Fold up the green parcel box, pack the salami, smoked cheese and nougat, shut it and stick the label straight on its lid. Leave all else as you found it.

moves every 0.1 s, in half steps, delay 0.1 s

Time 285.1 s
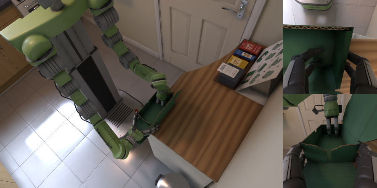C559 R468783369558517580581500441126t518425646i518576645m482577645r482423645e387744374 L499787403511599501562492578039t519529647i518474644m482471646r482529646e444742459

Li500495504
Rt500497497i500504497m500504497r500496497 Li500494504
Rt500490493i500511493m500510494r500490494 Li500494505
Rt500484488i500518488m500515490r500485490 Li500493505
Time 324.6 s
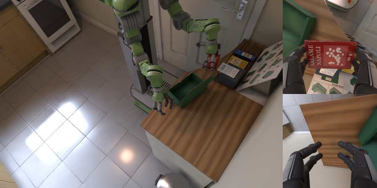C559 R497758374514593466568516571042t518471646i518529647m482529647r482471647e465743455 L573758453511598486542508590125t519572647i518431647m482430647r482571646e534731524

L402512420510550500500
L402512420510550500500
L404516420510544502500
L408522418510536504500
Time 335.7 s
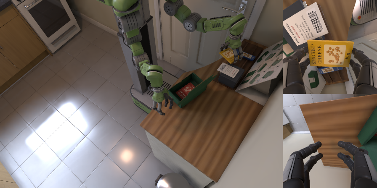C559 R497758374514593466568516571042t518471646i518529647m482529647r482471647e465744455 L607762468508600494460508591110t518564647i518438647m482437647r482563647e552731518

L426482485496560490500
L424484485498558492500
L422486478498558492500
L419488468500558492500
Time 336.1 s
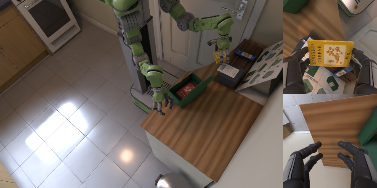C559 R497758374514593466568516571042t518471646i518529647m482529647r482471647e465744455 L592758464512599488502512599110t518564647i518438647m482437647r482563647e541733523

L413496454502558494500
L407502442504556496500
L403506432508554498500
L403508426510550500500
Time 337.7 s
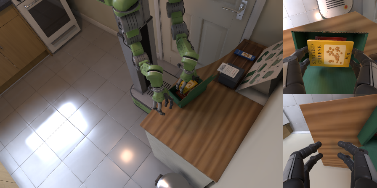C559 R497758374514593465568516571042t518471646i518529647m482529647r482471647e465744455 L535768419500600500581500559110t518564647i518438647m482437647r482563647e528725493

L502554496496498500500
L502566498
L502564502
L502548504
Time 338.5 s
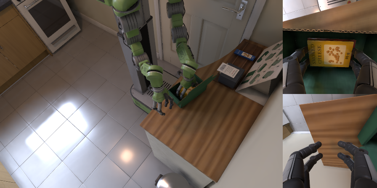C559 R497758374514593466568516571042t518471646i518529647m482529647r482471647e465744455 L535785418500600499580501559110t518564647i518438647m482437647r482563647e528733495

L500498502500500502500
hold
L500500504t500492501i500514502m500514502r500484502
Lt500497501i500505501m500505501r500495501
Lt500501500i500499500m500499500r500501500
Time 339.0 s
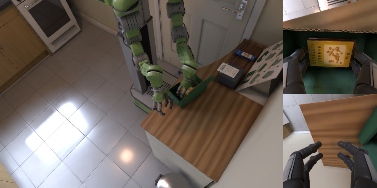C559 R497758374514593466568516571042t518471646i518529647m482529647r482471647e465744455 L535785418500600499580501560110t518564647i518438647m482437647r482563647e528733495

Lt500501500i500499500m500499500r500501500
Lt500502500i500498500m500498500r500502500
L500498502t500502500i500498500m500498500r500502500
Lt500506500i500494500m500494500r500506500
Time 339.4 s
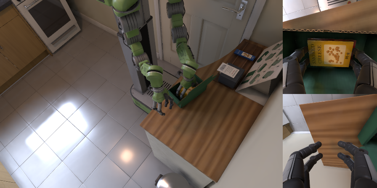C559 R497758374514593466568516571042t518471646i518529647m482529647r482471647e465744455 L535785418500600499580501559115t518566647i518435647m482435647r482565646e528733495

Lt500509500i500492500m500492500r500508500
Lt500509499
Lr500503500
L500492502t501500500
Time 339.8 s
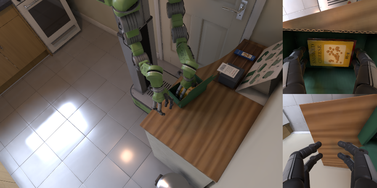C559 R497758374514593466568516571042t518471646i518529647m482529647r482471647e465744455 L535785418499600499580501559126t518576646i518427647m482427647r482574646e528733495

L500464502t500498500
L500432504t500497501
L496410506502500500500
L492408510504502500500
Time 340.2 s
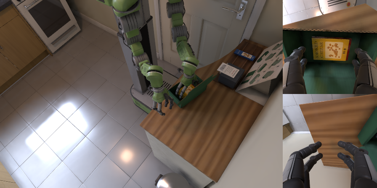C559 R497758374514593466568516571042t518471646i518529647m482529647r482471647e465744455 L535776418499600499580501560126t518574647i518427647m482426647r482574646e528731494

L494438508
hold
hold
L500498502
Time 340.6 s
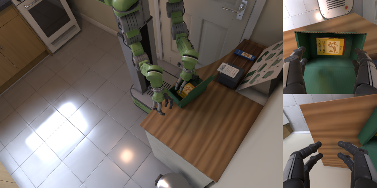C559 R497758374514593466568516571042t518471646i518529647m482529647r482471647e465744455 L534765419499600500581501559126t518573647i518427647m482426647r482574646e528725493

L506496508t500498500i500502500m500503500r500497500
L539490539496500496500t500492500i500508500m500508500r500491500
L577484572492500494500t500489500i500511500m500512500r500488500
Re500502498 L596482590490500492500t500490500i500511500m500511500r500488500e522508586
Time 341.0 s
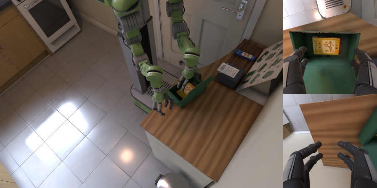C559 R497758374514593466568516571042t518471646i518529647m482529647r482471647e465744455 L540764424501600498581500559120t518568647i518432647m482432647r482568647e529725496

L600482594490500492500t500492500i500510500m500511500r500488500
L598482592492500492500t500494500i500510500m500511500r500488500
L598482588492498492500t500495500i500510500m500511500r500488500
L598482588492498492500t500494500i500510500m500511500r500488500
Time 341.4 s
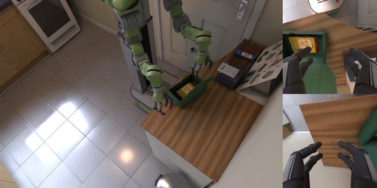C559 R497758374514593466568516571042t518471646i518529647m482529647r482471647e465744454 L561760443506599490581501559097t518558647i518445647m482446647r482553647e533728514

L598482588492498492500t500493500i500510500m500511500r500488500
L604486584496498494500t500492500i500510500m500511500r500489500
L610492578500494496500t500492500i500511500m500504500r500495500
L617502568504490500500t500491500i500504500m500505500r500496500
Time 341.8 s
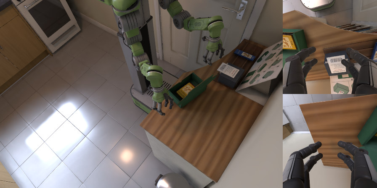C559 R497758374514593466568516571042t518471646i518529647m482529647r482471647e465744454 L583757460510598485580501560077t518549647i518456647m482458647r482540647e535730525

L621508558508488504500t500491500i500505500m500504500
L623510552510486506500t500501500i500501500m500501500
L623512550510484506500t500494499i500515498m500515498r500487498
L623512550510484506500t500498500i500501500m500501500r500499500
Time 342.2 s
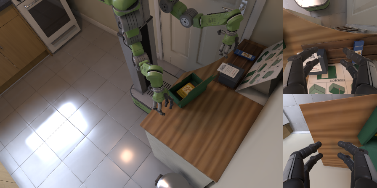C559 R497758374514593466568516571042t518471646i518529647m482529647r482471647e465744454 L608759472507599491574501567065t518543647i518461647m482461647r482538647e546726524

L623510552510484506500t500496499
L625510552510484506500t500498500i500494500r500506501
L615510548508486506500m500497500
L573504531504492502500
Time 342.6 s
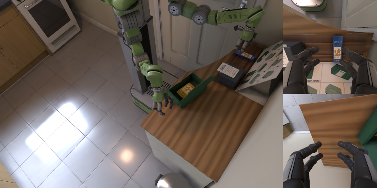C559 R497758374514593466568516571042t518471646i518529647m482529647r482471647e465744454 L634762482501600499566501575059t518538647i518463647m482463647r482536647e565720520

hold
L500496504
hold
hold
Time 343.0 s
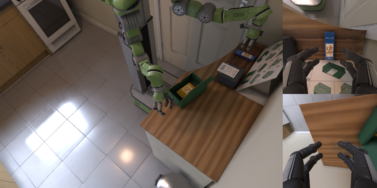C559 R497758374514593466568516571042t518471646i518529647m482529647r482471647e465744455 L640762485500600500565500576059t518537647i518462646m482463647r482537647e573717519

hold
L502502500
L500502498
L498500500
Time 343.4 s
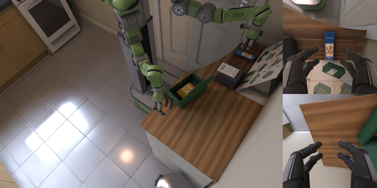C559 R497758374514593466568516571042t518471646i518529647m482529647r482471647e465744454 L640763485500600500564500576059t518537647i518462646m482463647r482537647e573717519

L498498502500500500500
hold
hold
L504538496502498500500e506508496
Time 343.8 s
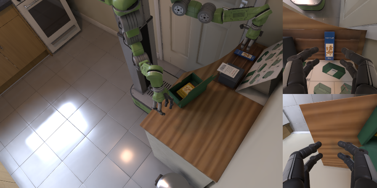C559 R497758374514593466568516571042t518471646i518529647m482529647r482471647e465744455 L640763485500600500564500576059t518537647i518462646m482463647r482537647e573717519

L508576492e504522494
L504588494500498500500
L500576500
L498554502
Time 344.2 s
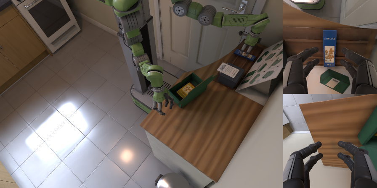C559 R497758374514593466568516571042t518471646i518529647m482529647r482471647e465744454 L642777484500600501563499577059t518537647i518462646m482463647r482537647e573721518

L496536502
L496516500
hold
hold
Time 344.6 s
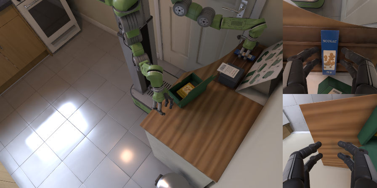C559 R497758374514593466568516571042t518471646i518529647m482529647r482471647e465744454 L641784484500600501563499577059t518537647i518462646m482463647r482537647e573725519

hold
hold
hold
L498496504
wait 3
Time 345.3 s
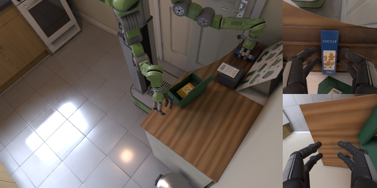C559 R497758374514593466568516571042t518471646i518529647m482529647r482471647e465744454 L641784484500600500563499577059t518537647i518462646m482463647r482537647e572725519

Lt500495500i500505500m500505500r500495500
hold
Lt500495500i500505500m500505500r500495500
Lt500495500i500505500m500505500r500495500
Lt500495500i500505500m500505500r500495500
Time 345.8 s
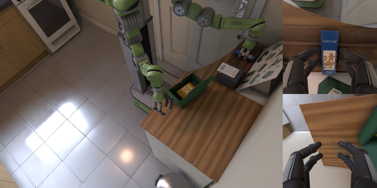C559 R497758374514593466568516571042t518471646i518529647m482529647r482471647e465744454 L641784484500600500563499577050t518533647i518467647m482467647r482533647e572725519

Lt500494500i500505500m500505500r500495500
Lt500494500i500505500m500505500r500494500
Lt500494500i500505500m500506500r500494500
Lt500500499i500501500m500501500r500498500
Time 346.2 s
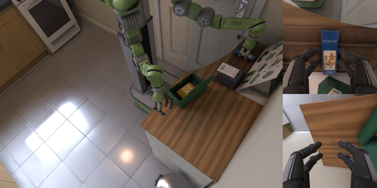C559 R497758374514593466568516571042t518471646i518529647m482529647r482471647e465744454 L641784484500600501563499577039t518526647i518471647m482472647r482527647e572725519

Lt500495498i500507498m500507498r500494498
Lt500491497i500514496m500514496r500487496
Lt500487496i500518495m500519494r500482494
L498492500
L500482500500500502500
L492454502498502502500m500517495
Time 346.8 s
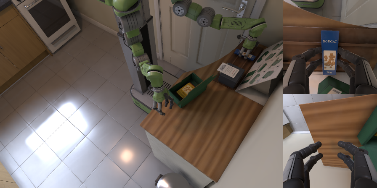C559 R497758374514593466568516571042t518471646i518529647m482529647r482471647e465744454 L641783484500600500563500577037t518526646i518473646m482473646r482526646e572725519

L480414508498504500500
L452402501498518496500
L422422484498538494500
L403452468498552492500
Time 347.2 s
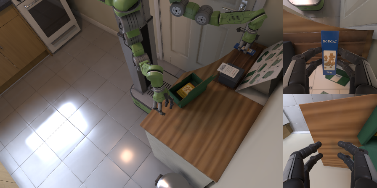C559 R497758374514593466568516571042t518471646i518529647m482529647r482471647e465744454 L635767484502600499570500571037t518526646i518473646m482473646r482526646e569721520

L397470460498556490500
L397480458496558492500
L399484456496560492500
L399484458496560492500
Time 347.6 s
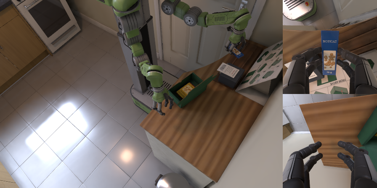C559 R497758374514593466568516571042t518471646i518529647m482529647r482471647e465744454 L614761475508599494593495537037t518526646i518473646m482473646r482526646e552724523

L399484458496560492500
L397484456496560492500
L395486452496560492500e452498515
L395492446500560494500e462494507
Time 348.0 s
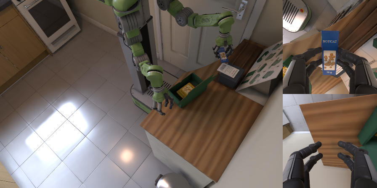C559 R497758374514593466568516571042t518471646i518529647m482529647r482471647e465744454 L593758466512598487599487495037t518526646i518473646m482473646r482526646e539725527

Re500500500 L395498436504558496500e474492491
L397504428506554498500e483494474
Re500504498 L399508424508552498500e489490464
L401510422508550500500e489486454
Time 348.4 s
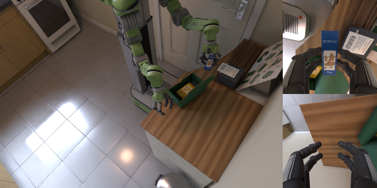C559 R497758374514593466568516571042t518471646i518529647m482529647r482471647e465744454 L571758451510599486588485455037t518526646i518473646m482473646r482526646e533724525

L401510422508550500500
L403512422510548500500
L406518420510542502500
L410524416510530506500
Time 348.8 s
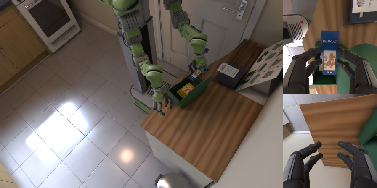C559 R497758374514593466568516571042t518471646i518529647m482529647r482471647e465744454 L550761434506599492567490426037t518526646i518473646m482473646r482526646e530721514

L418534412514516510500
L439528431512506510500
L471512465
hold
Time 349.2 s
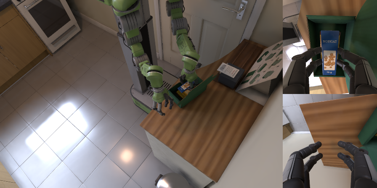C559 R497758374514593466569516571042t518471646i518529647m482529647r482471647e465744454 L535767418500600502558501419037t518526646i518473646m482473646r482526646e528716495

hold
hold
hold
hold
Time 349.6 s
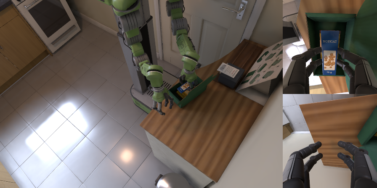C559 R497758374514593465568516571042t518471646i518529647m482529647r482471647e465744454 L535767419500600500559500419037t518526646i518473646m482473646r482526646e528716494

L500502500
hold
hold
hold
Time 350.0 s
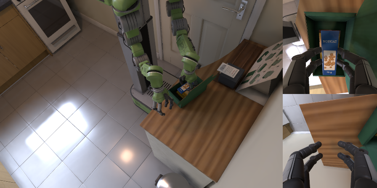C559 R497758374514593466569516571042t518471646i518529647m482529647r482471647e465744454 L535768418500600500559501419037t518526646i518473646m482473646r482526646e528717494

L502516504498498500500
L502536504
L500556504
L500560502
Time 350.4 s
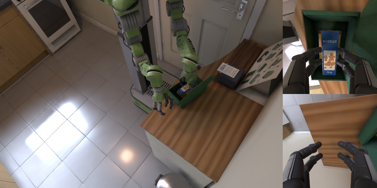C559 R497758374514593466568516571042t518471646i518529647m482529647r482471647e465744454 L535773419500600500559500420037t518526646i518473646m482473646r482526646e528719495

L500548504
L500528504
L500512504
hold
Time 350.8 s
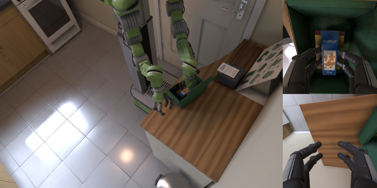C559 R497758374514593466568516571042t518471646i518529647m482529647r482471647e465744454 L535782419500600500559500420037t518526646i518473646m482473646r482526646e528724496

L500498502
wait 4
L500496504
hold
L500498504
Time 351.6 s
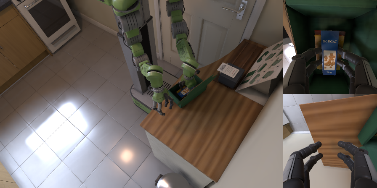C559 R497758374514593466568516571042t518471646i518529647m482529647r482471647e465744454 L535782419500600500559500420037t518526646i518473646m482473646r482526646e528724496

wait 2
Lt500494499i500509498m500509498r500492498
Lt500501500i500501500m500501500r500499500
Li500499500m500499500r500501500
Lt500501500i500498500m500498500r500501500
Lt500501500i500498500m500498500r500502500
Lt500503500i500497500m500497500r500502500
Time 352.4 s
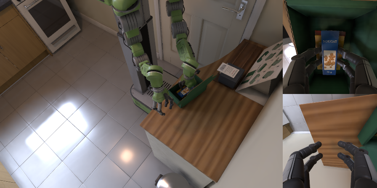C559 R497758374514593466568516571042t518471646i518529647m482529647r482471647e465744454 L535782419500600500559500420041t518528647i518471647m482471647r482528647e528724496

Lt500507500i500494500m500494500r500507500
Li500495500m500495500
hold
hold
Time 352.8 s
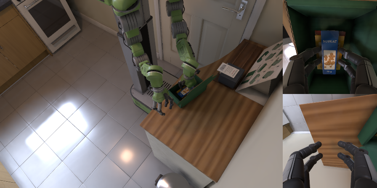C559 R497758374514593466568516571042t518471646i518529647m482529647r482471647e465744454 L535782419500600500559500420051t518533647i518466647m482467647r482533647e528724496

L500480502
L500448502
L502420508498500498500
L508406516498500496500
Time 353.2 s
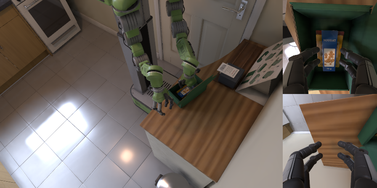C559 R497758374514593466568516571042t518471646i518529647m482529647r482471647e465744454 L535777419500600499559500420053t518534647i518465647m482465647r482535647e528722496

L523404530494500494500
L543414543486500490500
L559426553482500486500
L565432557482500484500
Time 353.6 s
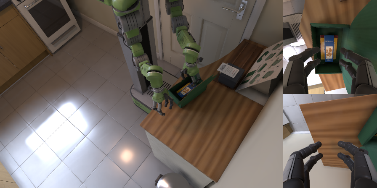C559 R497758374514593466568516571042t518471646i518529647m482529647r482471647e465744454 L540758424504600493559491420053t518535647i518465647m482465647r482535647e528717502

L569432559482500484500
L569432559480500484500e507514554
Re500496502 L553448545486500488500e505522534
L526474525494500494500
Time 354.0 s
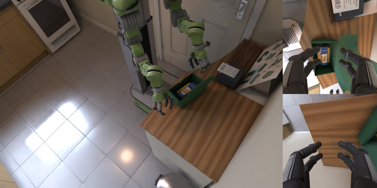C559 R497758374514593466568516571042t518471646i518529647m482529647r482471647e465745454 L555743435515596478557473423053t518535647i518465647m482465647r482535647e529718516

hold
L500504502
hold
B496498495
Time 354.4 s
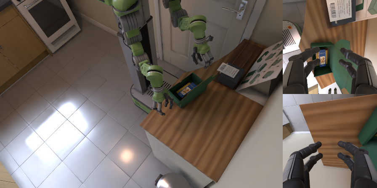C559 R497758374514593466568516571042t518471646i518529647m482529647r482471647e465744454 L558740438518595475556469423053t518535647i518465647m482465647r482535647e530720517

B486493482
B471486465
B459481450
B452479442
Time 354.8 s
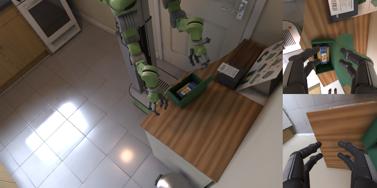C559 R485758375511593465572517567042t518471646i518529647m482529647r482471647e455744457 L550741435516595474553470420053t518535647i518465647m482465647r482535647e523720517

B452479442
B459481450
B472487464
B487494483
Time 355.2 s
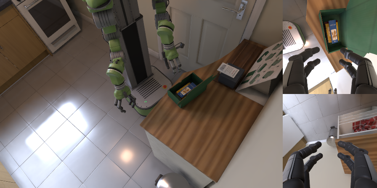C559 R437758382507593463582515555042t518471646i518529647m482529647r482471647e425744467 L510739432513595472538469413053t518534647i518465647m482465647r482535647e502720515

hold
hold
L502502498500500500500
L492496502
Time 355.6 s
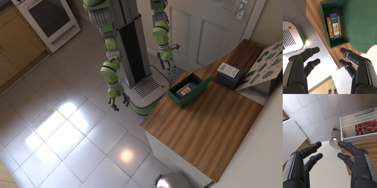C559 R433758384505593463584516552042t518471646i518529647m482529647r482471647e420744470 L508741431511595472536469412053t518535647i518465647m482465647r482535647e498720515

hold
hold
hold
hold
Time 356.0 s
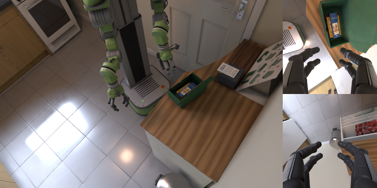C559 R431758384505593463584516552042t518471646i518529647m482529647r482471647e420744470 L506740431512595471536469412053t518534647i518465647m482465647r482535647e498720515

hold
hold
R534482499502478496500t500503501i500497500m500496500r500503500 L540470497500490500500t500495500i500505500m500505500r500495500
R568468491506458492500t500506499i500490498m500490498r500510498e504490482 L582442492500480500500e525468462
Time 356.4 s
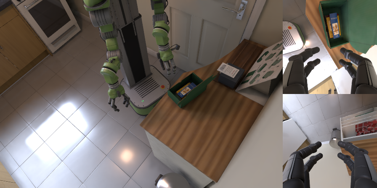C559 R432758384505593463584516552042t518471646i518529647m482529647r482471647e420744470 L507740431512595472536469412053t518535647i518465647m482465647r482535647e498720515

R584462488508450492500t500501500i500497500m500498500r500502500 L604430486498476500500t500495500i500505500m500505500r500495500
R588464484508448492500t500504499i500493499m500493499r500506499 L606438480500478500500t500495500i500505500m500505500r500495500
R588462486508446490500t500499501i500503501m500502501r500497501 L605444466500480500500t500495500i500505500m500505500r500495500
R586462488506448490500i500502500 L597456450500484500500t500496499i500506499m500507499r500494499
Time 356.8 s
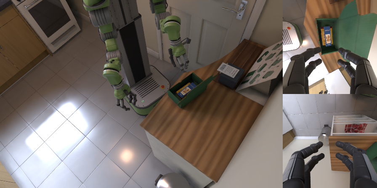C559 R449751381521594472562509578033t518475646i518523646m482524646r482476646e423737460 L526728427515595474549470419043t518529647i518470647m482470647r482530647e505711506

R584460488506448490500 L587474432498490498500t500489497i500517495m500517495r500483495
R584462488506448490500m500502500 L580488416t500499500i500501500m500501500r500499500
R584462488508450490500 L574498405t500502501
R586462488508450488500e519470464 L568506409e541464429
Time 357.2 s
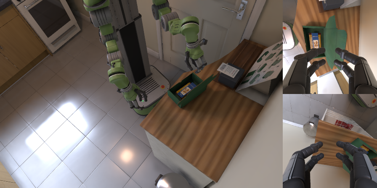C559 R467744378535593489528501596035t518474647i518525646m482525647r482475647e428727448 L546722413517596476556471422022t518520645i518482644m482482644r482518644e515703491

R586462488506448488500 L537526447
R586462488506448490500 L506544488
R586458488506448490500 L492550510
R588462490506450490500 L492542514
